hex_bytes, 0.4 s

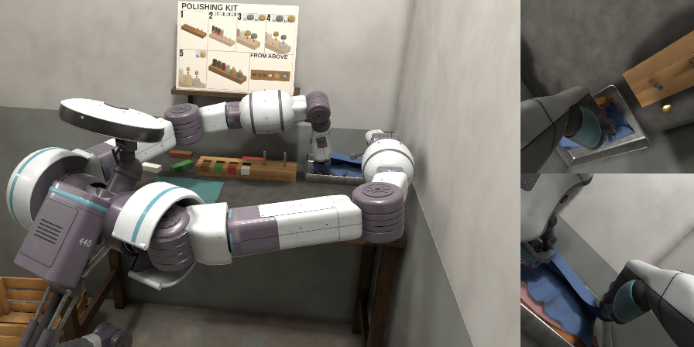R 433 689 1627, 23 83 50, 0 -52 86, 0, tips 20 50 154, 30 61 154, 6 61 155. L 247 698 1672, 21 52 83, -17 -81 56, 0, tips 18 -53 152, 33 -61 155, 6 -62 154. Base. Camera 1582, 1 43 91, 100 -3 0

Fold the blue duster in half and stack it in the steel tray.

81878580B8177F77F6FFF80080080080080080080080080080F7BC7E78787FC7FEFFF800800800800800800800800800800800800
